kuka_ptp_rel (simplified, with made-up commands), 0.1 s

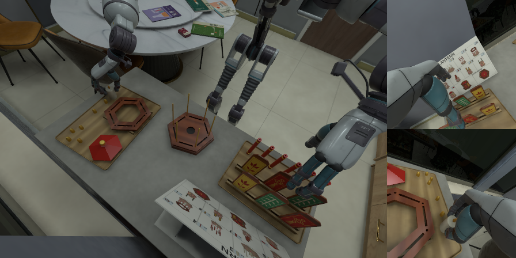R joints 86 68 -89 111 34 -72 93, 675 -416 58, 0 -1 -100, 81 -58 0, 31, tips 22 31 153, 33 83 154, 9 82 154. L joints 90 77 -64 120 64 -71 45, 655 386 309, 0 0 -100, -100 -1 0, 119, tips 22 14 152, 30 -130 154, 6 -130 154. Torso joints 497. Base. Camera 970 216 704, -48 -24 -85, -57 81 9

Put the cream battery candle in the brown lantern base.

R: PTP_REL {A1 0.66, A2 -0.02, A3 0.09, A4 0.76, A5 0.53, A6 -0.99, A7 -0.04}
R: GRIP(16.0)
L: PTP_REL {A1 -0.06, A2 0.01, A3 -0.04, A4 -0.02, A5 -0.02, A6 0.06, A7 0.00}
